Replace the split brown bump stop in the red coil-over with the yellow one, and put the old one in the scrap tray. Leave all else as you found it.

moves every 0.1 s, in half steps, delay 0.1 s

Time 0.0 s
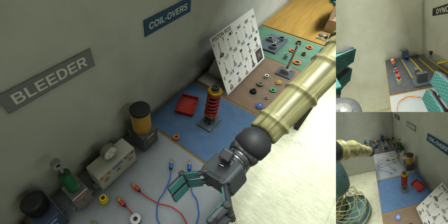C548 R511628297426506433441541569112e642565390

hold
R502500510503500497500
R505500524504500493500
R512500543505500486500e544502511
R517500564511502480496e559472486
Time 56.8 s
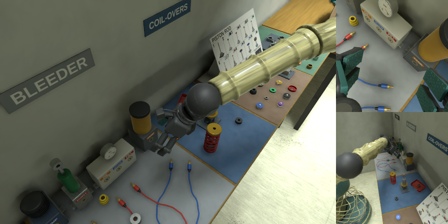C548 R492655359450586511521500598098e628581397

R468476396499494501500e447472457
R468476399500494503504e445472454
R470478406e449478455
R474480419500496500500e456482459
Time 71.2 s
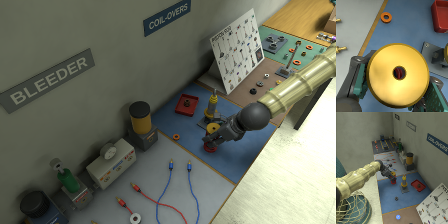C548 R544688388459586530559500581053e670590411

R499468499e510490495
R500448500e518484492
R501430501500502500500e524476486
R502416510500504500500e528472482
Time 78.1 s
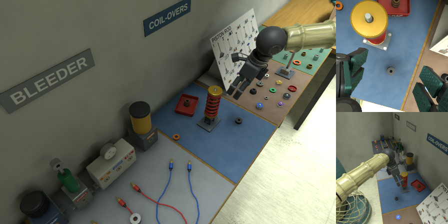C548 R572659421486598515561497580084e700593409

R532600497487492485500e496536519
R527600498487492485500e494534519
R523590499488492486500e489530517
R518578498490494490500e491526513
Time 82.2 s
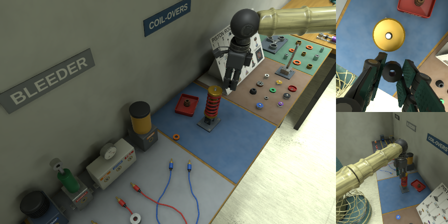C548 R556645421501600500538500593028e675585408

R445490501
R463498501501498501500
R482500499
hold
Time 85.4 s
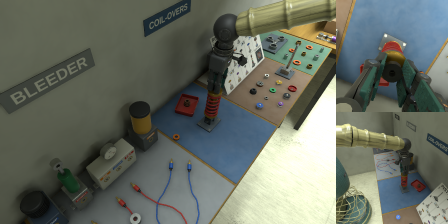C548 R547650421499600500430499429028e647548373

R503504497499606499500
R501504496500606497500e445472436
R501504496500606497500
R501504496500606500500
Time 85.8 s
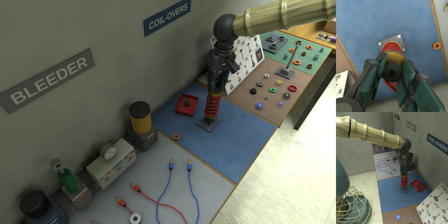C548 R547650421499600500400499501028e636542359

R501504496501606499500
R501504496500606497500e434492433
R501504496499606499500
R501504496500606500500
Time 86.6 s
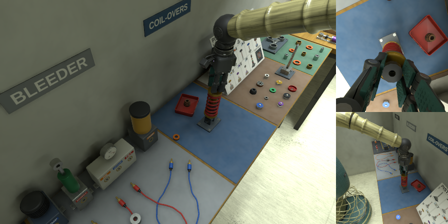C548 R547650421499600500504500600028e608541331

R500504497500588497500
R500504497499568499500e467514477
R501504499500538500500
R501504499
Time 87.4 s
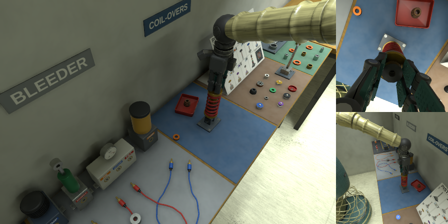C548 R547650421500600500552500585033e600544325

R500502500500500500500
hold
R501498499500486500500e513494509
R499500499500462500500
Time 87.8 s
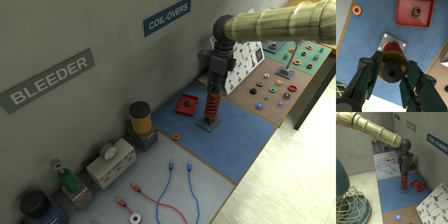C548 R547650421500600500549500587039e601544325

R500500500500434500500
R500500500500410500500e558482549
R500498500500398500500
R500498500500396500500
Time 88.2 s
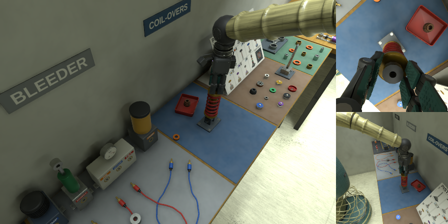C548 R547650421500600500489500599039e612540335

R500498500500396500500e569492564
R500498500499394499500
R500500500497394500500
R500500500499396501500
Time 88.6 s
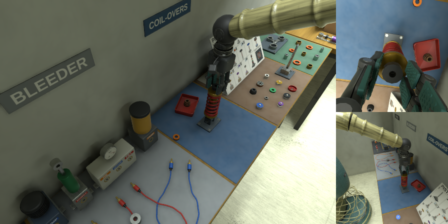C548 R547650421500600500421500561039e626540349

R500500500500398500500e565512566
R500498497500396500500
R500500500500396500500
R500500500499396499500e555528567
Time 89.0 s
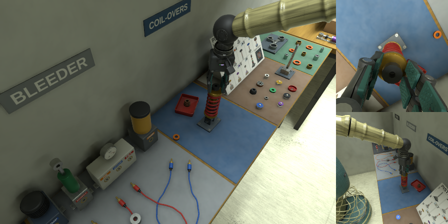C548 R547650421500600500401500486039e639543363

R499500499499396499500
R500500500500396500500
R500498500499396501500
R500498497499396499500e543542562
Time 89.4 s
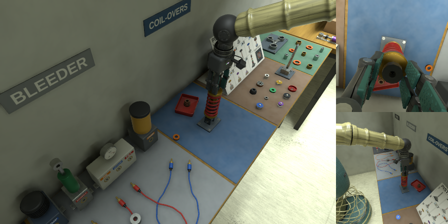C548 R547650421500600500440500420039e650550376

R500500500500396500500
R500502500500396500500
R500500497500394500500
R497498497499396499500e526546549
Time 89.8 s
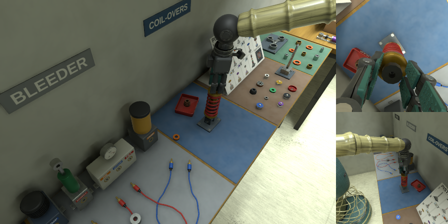C548 R547650421500600500516500401039e657559387

R500500500499396499500
R501502501500394500500
R499500499500394500500e520544537
R497498497500396500500
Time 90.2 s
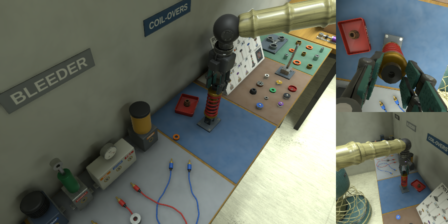C548 R547650421500600500582500443039e662569397

R500500500500396500500
R500500500500396500500e512540531
R500500497499396499500
R499500499499394499500
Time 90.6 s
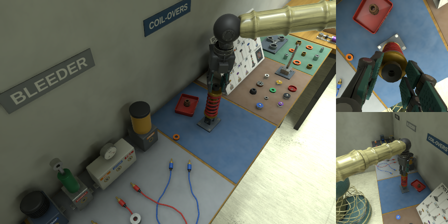C548 R547650421500600500598500518039e664577403

R500500500500394500500e509538525
R500498500500394500500
R500500500500406500500
R499500499500424500500e503524514
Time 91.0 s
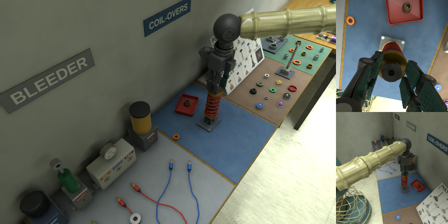C548 R547650422500600500558500582039e666584408

R498498496500448500500
hold
R500500500500496500500
hold
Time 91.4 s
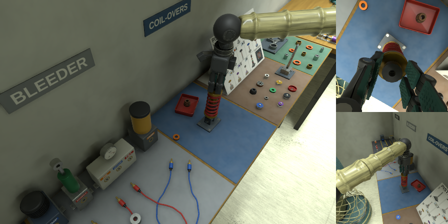C548 R547650421500600500537500593039e666587409

R500498500500500500461
hold
hold
R500500500
hold
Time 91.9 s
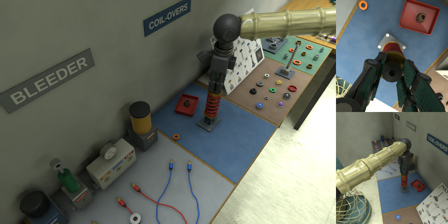C548 R547650421500600500537500593028e666587409

hold
R500500500500514500500
R500500500500540500500
R500500500500566500500e498484490
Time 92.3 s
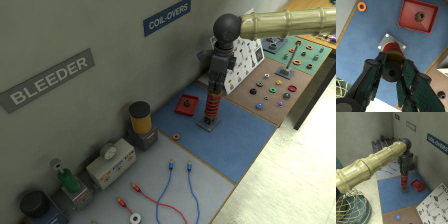C548 R547650421500600500549500587028e666585408

R500500500500588500500
R500500500500602500500
R500500500500606500500e494466478
R500500500500606500500
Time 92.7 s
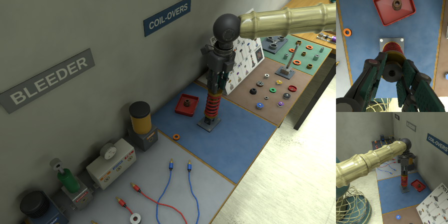C548 R547650421500600500595500533028e665579404

R500500500500606500500e492466476
R500500500500606500500
R500500500500606500500
R500500500500604500500e488460469
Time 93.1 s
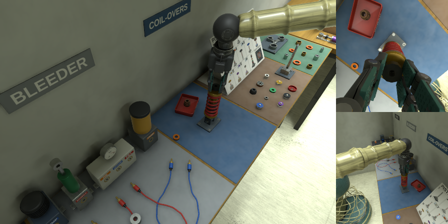C548 R547650421500600499589500455028e662571398

R501500499501606499500
R501500499501606499500e482460464
R501500499501604499500
R501500499500604500500
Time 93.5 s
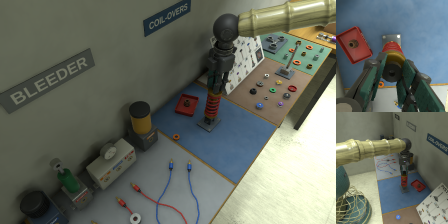C548 R547650421500600499530500405028e659562390

R501500499501604499500
R501500499501606499500e467456450
R501500499501606499500
R501500499501606499500
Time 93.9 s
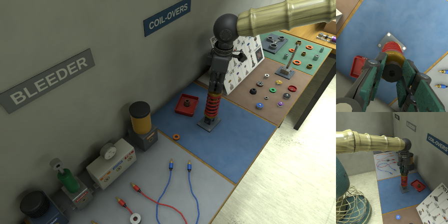C548 R547650421499600500453499412028e652552380

R500500497501604499500e455464442
R500500497501604499500
R501500499500606500500
R501500499500604500500
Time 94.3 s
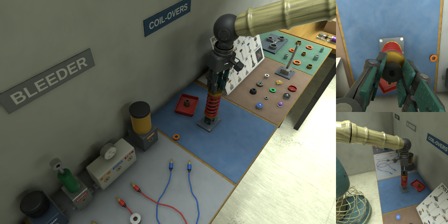C548 R547650421499600500404499473028e642545366

R501500499500604497500e444476437
R500500497501604499500
R500500497500606500500
R500500497501606499500e435490434
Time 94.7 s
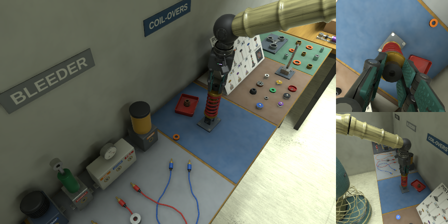C548 R547650421499600500413499550028e630540352

R501500499501604499500
R501500499500604500500
R501500499501606499500
R500502497501606499500e427510438
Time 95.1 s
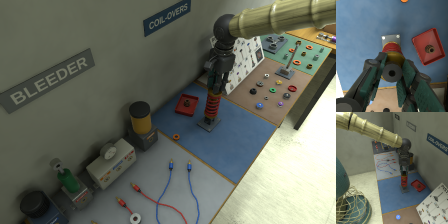C548 R547650421499600500475500597028e616540338

R500502497501604499500
R501502499500594497500
R501500499500578497500
R501500499501552499500
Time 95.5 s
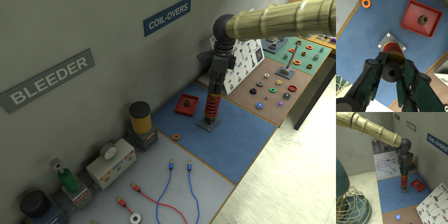C548 R547650421500600500544500590028e603543327

R501500499501522499500
hold
hold
R501500499500500500512
hold
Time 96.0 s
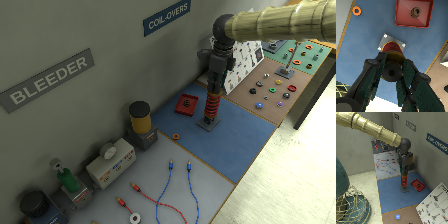C548 R547650421499600500553500585028e601544326

hold
R499500499
R499500499501494499500
R500500500501472499500
